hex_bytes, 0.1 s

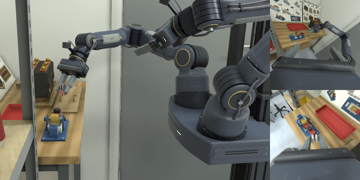R -258 437 1347, -32 72 -62, -89 0 46, 28. L 51 196 1099, -60 45 66, 53 -40 75, 110. Base. Camera 551, 1 30 95, 100 -3 0

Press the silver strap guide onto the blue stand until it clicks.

8C978F8C58B180A757FDC8017FC802800800800000800800800
